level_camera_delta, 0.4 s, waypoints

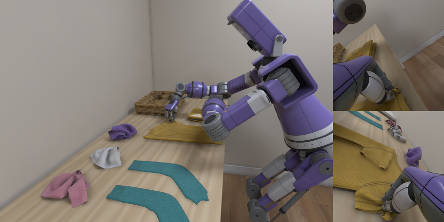R 24 508 1385, 0 100 0, -70 0 -72, 0, tips 14 37 125, 21 50 126, 4 50 125, -13 47 121. L 294 512 1236, 0 100 0, -25 0 -97, 0, tips 14 -36 125, 19 -51 126, 3 -50 125, -13 -47 122. Base. Camera 1333, -1 30 95, 100 3 0

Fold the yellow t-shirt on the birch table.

R503501503500500500500t502521492i498488495m501495497r500500500 L502500500t503480493i500513495m501505497r500499500 B500500500
